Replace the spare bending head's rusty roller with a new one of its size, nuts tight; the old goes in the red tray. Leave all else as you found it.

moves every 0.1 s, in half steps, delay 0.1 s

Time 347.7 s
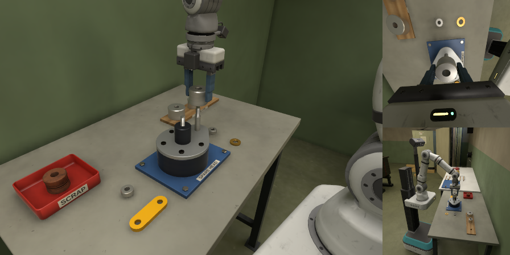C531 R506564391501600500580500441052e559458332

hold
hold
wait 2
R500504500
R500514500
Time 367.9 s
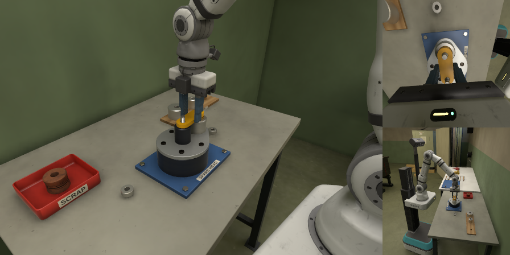C531 R501575385500600501581501441034e554460334

hold
R500498500
hold
hold
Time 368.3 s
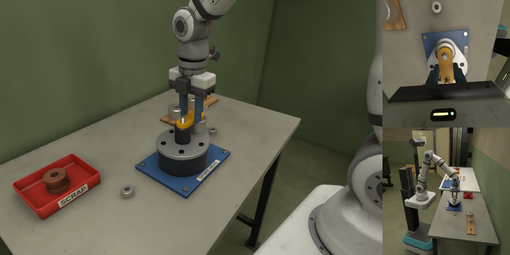C531 R501576385500600500581500441034e554460334

hold
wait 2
R500500500500500500512
hold
hold
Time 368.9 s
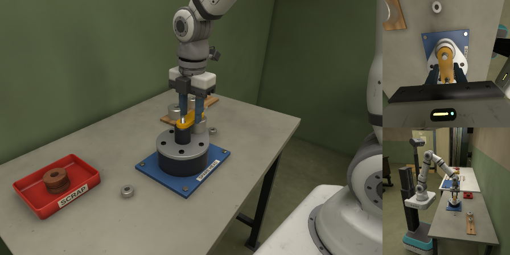C531 R501576385500600500581500441041e554460334

hold
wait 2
R500492500
R500472500
R498454499500498500504
